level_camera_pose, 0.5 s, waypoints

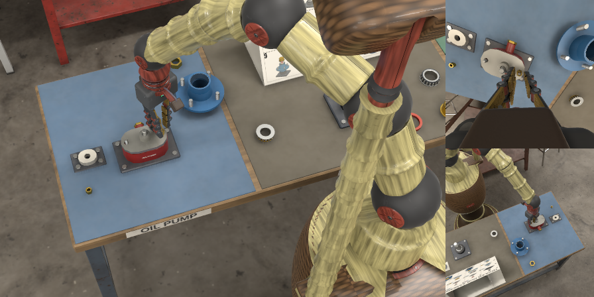R -145 1419 986, 0 100 0, 74 0 67, 20. Camera 1517, 1 84 54, 100 -1 0
R464855497500600500574500567020

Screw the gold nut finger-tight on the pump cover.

R464859497500600500481500598000
